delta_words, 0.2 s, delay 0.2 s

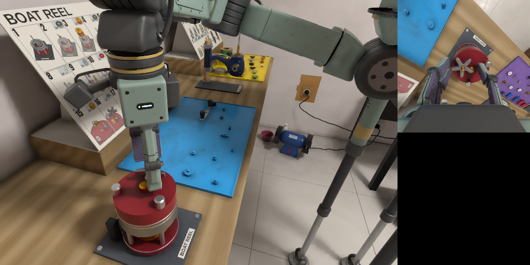R -72 240 276, 0 100 0, 31 0 -95, 60. Camera 387, 1 55 84, 100 -1 0

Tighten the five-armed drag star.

R right 1 away 1 ccw 51
